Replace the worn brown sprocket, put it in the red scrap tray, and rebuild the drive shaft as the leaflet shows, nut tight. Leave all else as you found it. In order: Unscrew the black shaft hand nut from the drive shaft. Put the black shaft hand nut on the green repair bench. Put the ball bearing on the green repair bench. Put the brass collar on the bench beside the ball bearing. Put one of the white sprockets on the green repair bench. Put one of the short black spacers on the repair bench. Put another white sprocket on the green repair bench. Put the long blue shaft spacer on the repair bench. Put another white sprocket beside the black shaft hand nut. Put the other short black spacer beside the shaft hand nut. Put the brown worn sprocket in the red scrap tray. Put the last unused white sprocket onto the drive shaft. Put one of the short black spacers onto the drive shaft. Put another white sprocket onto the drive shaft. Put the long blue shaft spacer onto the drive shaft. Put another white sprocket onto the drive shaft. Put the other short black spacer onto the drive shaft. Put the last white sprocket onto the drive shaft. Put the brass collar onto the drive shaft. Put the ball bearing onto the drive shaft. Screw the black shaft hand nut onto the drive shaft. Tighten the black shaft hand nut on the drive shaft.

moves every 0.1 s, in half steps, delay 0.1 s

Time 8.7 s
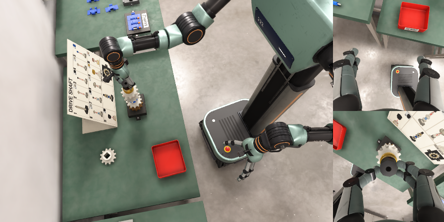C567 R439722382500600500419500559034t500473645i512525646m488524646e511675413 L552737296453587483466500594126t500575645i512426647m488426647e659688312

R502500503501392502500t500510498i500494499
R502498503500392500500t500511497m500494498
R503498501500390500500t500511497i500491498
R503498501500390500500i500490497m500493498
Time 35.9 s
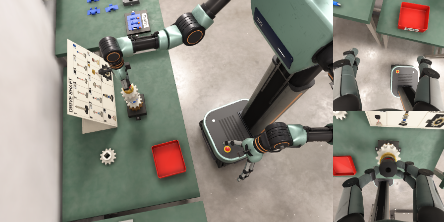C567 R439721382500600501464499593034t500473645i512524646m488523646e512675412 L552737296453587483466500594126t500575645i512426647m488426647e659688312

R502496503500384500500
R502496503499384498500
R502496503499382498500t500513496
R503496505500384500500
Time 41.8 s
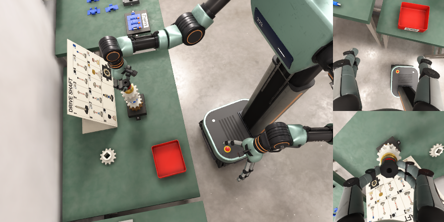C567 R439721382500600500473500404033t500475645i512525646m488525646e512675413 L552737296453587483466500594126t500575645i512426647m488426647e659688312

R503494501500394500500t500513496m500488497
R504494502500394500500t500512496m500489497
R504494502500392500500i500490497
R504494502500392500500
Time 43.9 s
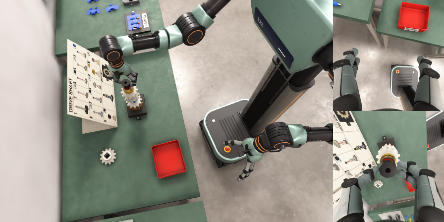C567 R439720382500600501598500481044t500468646i512529647m488530647e512675412 L552737296453587483466500594126t500575645i512426647m488426647e659688312

R501498502498606501500
R501498502498606501500
R502500503500608500500
R504500502500606500500
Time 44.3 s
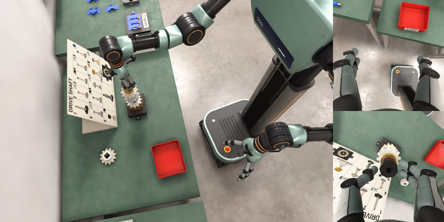C567 R439720382500600500558500418047t500467646i512531647m488532647e512675413 L552737296453587483466500594126t500575645i512426647m488426647e659688312

R503498501500606500500
R503498501500606500500t500505500i500496500m500495500
R501498502500606500500i500495500
R501500502498600501500t500505500i500495500m500495500
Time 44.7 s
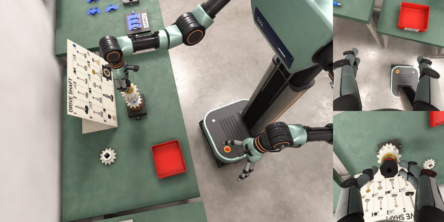C567 R439721382500600501486501401046t500468646i512531647m488531647e512675412 L552737296453587483466500594126t500575645i512426647m488426647e659688312

R501498502498560501500t500505500i500495500m500495500
R502498503500520500500t500503499i500498499m500497499
R502498503500496500500t500509497i500494498m500493498
R501498502500486500500t500515495i500489497m500488497
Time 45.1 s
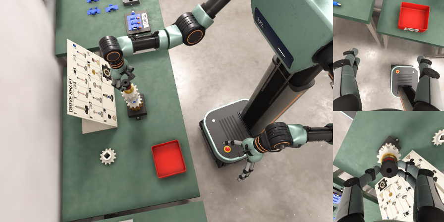C567 R439721382500600500443500418037t500473646i512526647m488527647e512675412 L552737296453587483466500594126t500575645i512426647m488426647e659688312

R501498502500452500500m500488497
R501496502500416500500t500514496m500487497
R502496503500398500500m500488497
R503496501500394500500t500513496
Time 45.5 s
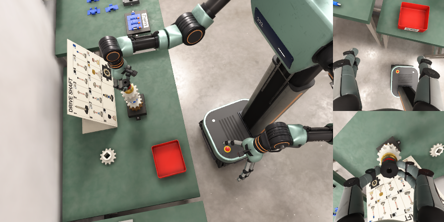C567 R439721382500600500472500404034t500475645i512525646m488526647e511675412 L552737296453587483466500594126t500575645i512426647m488426647e659688312

R503498501500394500500m500489497
R503496501500392500500t500512496
R502496503500392500500
R504496502500394500500i500491498
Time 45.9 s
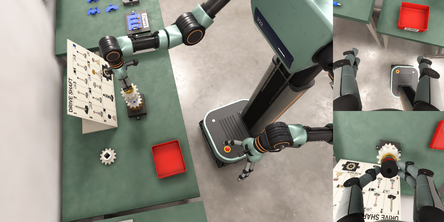C567 R439720382500600500547500412034t500475645i512525646m488526646e512675412 L552737296453587483466500594126t500575645i512426647m488426647e659688312

R504496502500394500500
R503496501500392500500
R503498501500392500500
R504498502500400500500
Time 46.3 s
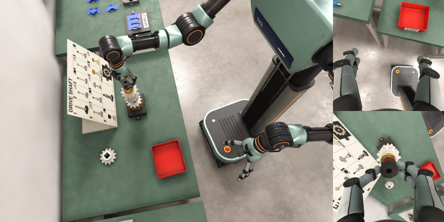C567 R439720382500600500595500469034t500474645i512524646m488526646e512675412 L552737296453587483466500594126t500575645i512426647m488426647e659688312

R504498502500436500500
R504496502500476500500
hold
hold
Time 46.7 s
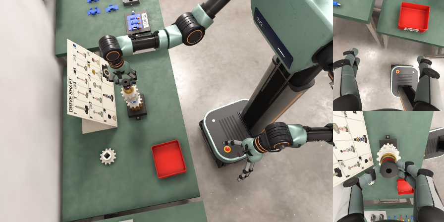C567 R439720382500600500599500516034t500474645i512524646m488525646e512675413 L552737296453587483466500594126t500575645i512426647m488426647e659688312

R504498502500504500500t500509497i500494498m500493498
R504498502500506500500t500503499i500498499m500498499
R504498502500508500500t500499500i500501500m500501500
R504498502500514500500t500498500i500502500m500502500
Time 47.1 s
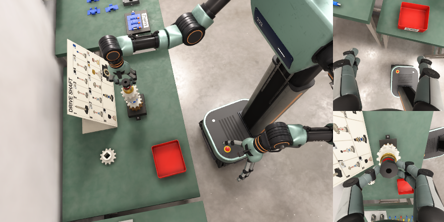C567 R439720382499600500599501515035t500473645i512524646m488525646e512676413 L552737296453587483466500594126t500575645i512426647m488426647e659687312

R504498502500548500500t500497500i500504500m500504500
R501498502500584500500t500497500i500505500m500505500
R501498502500602500500t500497500m500504500
R501498502500604500500i500503500
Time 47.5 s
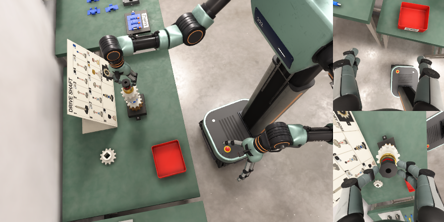C567 R439720382500600500598500481042t500470645i512528646m488529646e512676412 L552737296453587483466500594126t500575645i512426647m488426647e659688312

R501500502500606500500t500499500i500502500
R501500502500606500500
R501498502498608501500
R501498502498606501500
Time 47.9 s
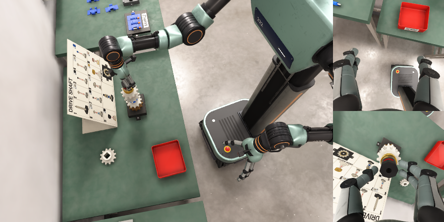C567 R439720382500600501558501418046t500468645i512531646m488531646e511675412 L552737296453587483466500594126t500575645i512426647m488426647e659688312

R502498503500606500500
R502500503500606500500t500504500i500496500m500496500
R501498502500608500500
R503500501498600501500t500504500i500496500m500495500
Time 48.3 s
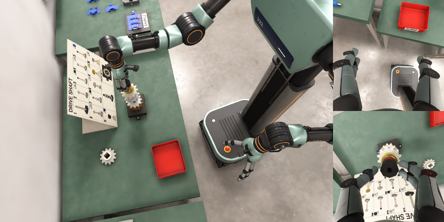C567 R439720382500600501486501401045t500468645i512530646m488531646e511675412 L552737296453587483466500594126t500575645i512426647m488426647e659688312

R503498501498560501500t500504500i500496500m500495500
R504498502500518500500t500504500i500496500m500496500
R502498503500496500500t500507498i500495499m500495499
R501498502500486500500t500514495i500489497m500489497
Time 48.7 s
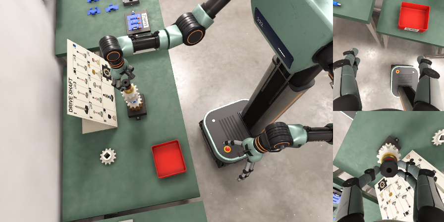C567 R439721382500600500443500418037t500473645i512527646m488526647e512676412 L552737296453587483466500594126t500575645i512426647m488426647e659688312

R501498502500454500500t500518494i500486496m500486496
R501496502500418500500t500516495i500487496m500487496
R501496502500398500500i500486496m500486496
R502496503500394500500i500487497
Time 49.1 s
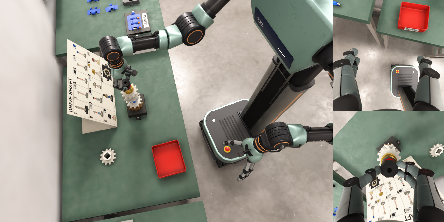C567 R439721382500600500473500404033t500475644i512525646m488525646e512675412 L552737296453587483466500594126t500575645i512426647m488426647e659688312

R504496502500392500500t500514496i500488497m500488497
R503498501500396500500
R503498501500394500500t500513496i500489497
R504496502500392500500m500489497
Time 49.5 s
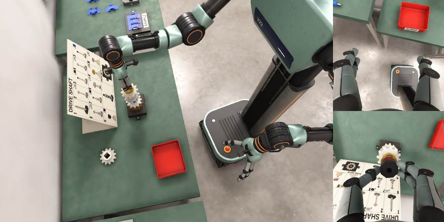C567 R439720382500600500546500411033t500475645i512525646m488525646e512675413 L552737296453587483466500594126t500575645i512426647m488426647e659688312

R504496502500392500500i500490497
R504496502500392500500t500513496m500490497
R504496502500394500500
R504496502500400500500
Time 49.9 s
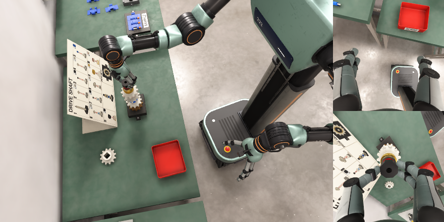C567 R439720382500600500595500469033t500474645i512525646m488525646e512675413 L552737296453587483466500594126t500575645i512426647m488426647e659688312

R504498502500438500500
hold
hold
hold
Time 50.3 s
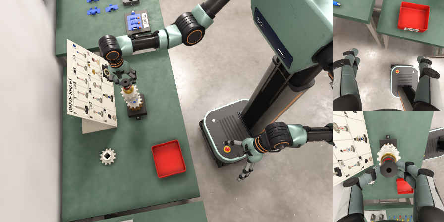C567 R439720382500600500599500516033t500474645i512525646m488525646e512675413 L552737296453587483466500594126t500575645i512426647m488426647e659687312

R505484504t500511497i500492498m500491498
R505470508m500492498
R507466522502504499500t500511497i500493498
R506476539500508500500t500510497
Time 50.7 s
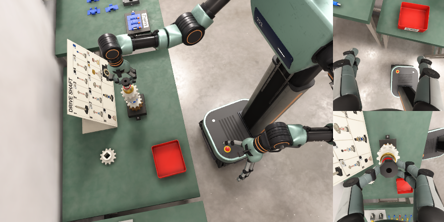C567 R439717382500600500599500516034t500474645i512525646m488525646e511675413 L552737296453587483466500594126t500575645i512426647m488426647e659687312

R507492555500510500500m500493498
R508508564500512500500
R510536570500516500500t500509498
R511558572500520500500
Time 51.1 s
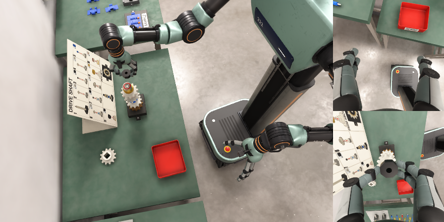C567 R440715392500600500600500510034t500474645i512525646m488525646e512679419 L552737296453587483466500594126t500575645i512426647m488426647e659688312

R511572569500520500500
R510580567500520500500i500493499
R510584567500520500500
R509582566500518500500
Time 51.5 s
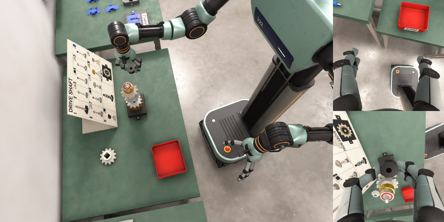C567 R442730407500600500600500495034t500474645i512525646m488525646e517687430 L552737296453587483466500594126t500575645i512426647m488426647e659688312

R510584567500518500500
R510584567500520500500
R510584567500520500500
R510584567500520500500
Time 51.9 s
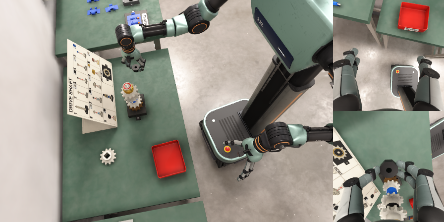C567 R443748420500600500598500482034t500474645i512525647m488525646e520690440 L552737297453587483466500594126t500575645i512426647m488426647e659688312

R509582558499520503500
R509586554499518503500
R508584538501512502500
R504572521
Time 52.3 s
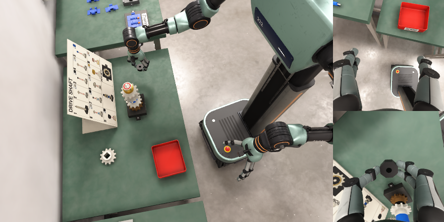C567 R445767433500600500595500468034t500474645i512525647m488525646e522691446 L552737297453587483466500594126t500575645i512426647m488426647e659688312

R503556508
R502540503
R503526501
R503514501
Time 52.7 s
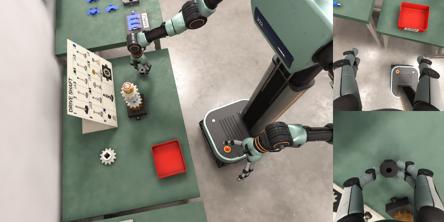C567 R445780436500600500594500466034t500474645i512525647m488525646e517688444 L552737296453587483466500594126t500575645i512426647m488426647e659688312

hold
hold
R502500499
hold
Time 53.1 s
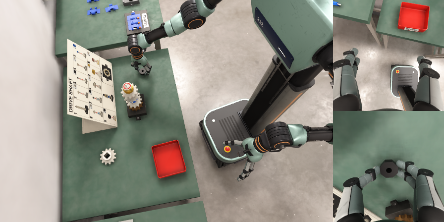C567 R445782436500600501594500466034t500474645i512525647m488525646e516687443 L552737297453587483466500594126t500575645i512426647m488426647e659688312

hold
Rt500507498i500495498m500495499
R503498501t500502500i500498500m500498500
R503496501t500499500i500501500m500501500
R501492502t500498500i500502500m500502500
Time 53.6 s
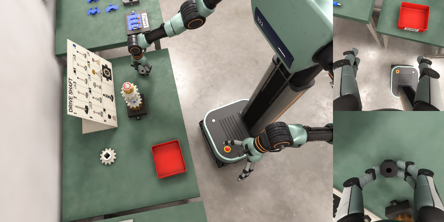C567 R445782436500600501594500466035t500473645i512525646m488525646e516687443 L552737297453587483466500594126t500575645i512426647m488426647e659688312

R501480502t500497500i500503500m500504500
R502464499t500496500i500505500m500504500
R502440492t500494500i500507500m500507500
R500418481
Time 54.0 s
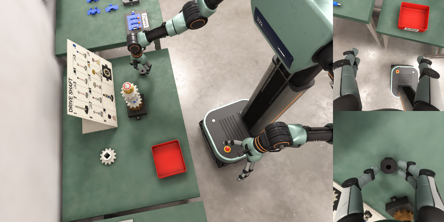C567 R445777436500600501594500466042t500470646i512529647m488529646e519689444 L552737297453587483466500594126t500575645i512426647m488426647e659688312

R496408464
R494408447499502498500t500498500
R493412433
R492412432500502500500
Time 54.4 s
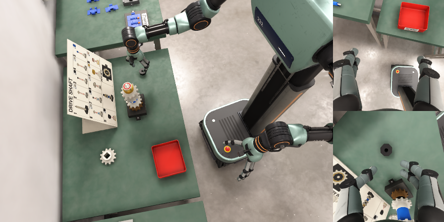C567 R444758427500600500594500465051t500465645i512533647m488534646e522692445 L552737297453587483466500594126t500575645i512426647m488426647e659688312

R493414433500502500500
R494412432
R493412433500502500500
R493414433500504500500
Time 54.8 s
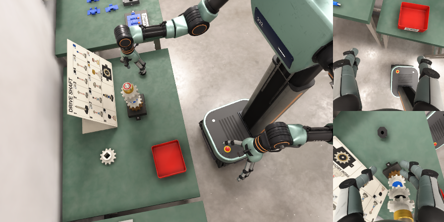C567 R443740413499600500593501464052t500465645i512534647m488534646e520690436 L552737296453587483466500594126t500575645i512426647m488426647e659688312

R493414433
R494416432499502498500
R493426431
R493444431500502500500
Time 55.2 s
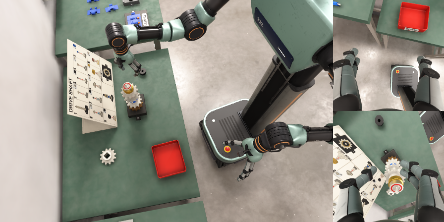C567 R441723399500600500593500462052t500465645i512534647m488534646e515684425 L552737296453587483466500594126t500575645i512426647m488426647e659688312

R493466433500502500500
R494488439
R497510454
R498524471t500504500i500496500m500496500
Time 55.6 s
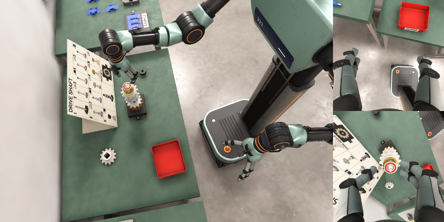C567 R439718385500600500592500461052t500465645i512534647m488534646e512677415 L552737296453587483466500594126t500575645i512426647m488426647e659688312

R499536487t500512500i500488500m500488500
R501542497t500503500i500498500m500498500
R503536501t500502500i500498500m500498500
R502524503t500502500i500499500m500499500
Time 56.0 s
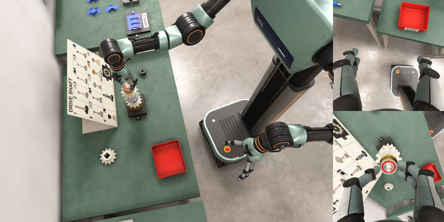C567 R439726382500600500592500461039t500472646i512527647m488528647e512676413 L552737296453587483466500594126t500575645i512426647m488426647e659688312

Rt500506499i500495499m500496499
R501502502t500503500i500497500m500497500
Rm500499500
Rt500503499i500498500m500497500
Rt500507498i500496499m500495499
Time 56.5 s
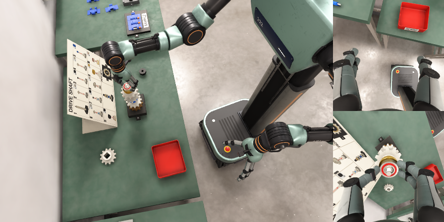C567 R439728382500600500592500461036t500473645i512526647m488527647e512676413 L552737296453587483466500594126t500575645i512426647m488426647e659688312

Rt500510497i500494498m500493498
R501494502
R503478501i500494499m500493499
R504460502
R506446506
R508444512m500493498
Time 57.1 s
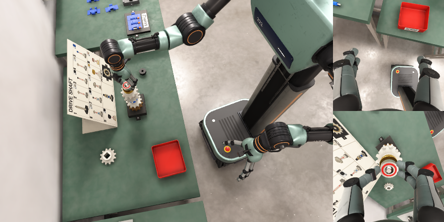C567 R439724382500600500592500461034t500474645i512525646m488526647e512676413 L552737296453587483466500594126t500575645i512426647m488426647e659688312

R517458527500502500500
R527482542
R536508555
R541528564
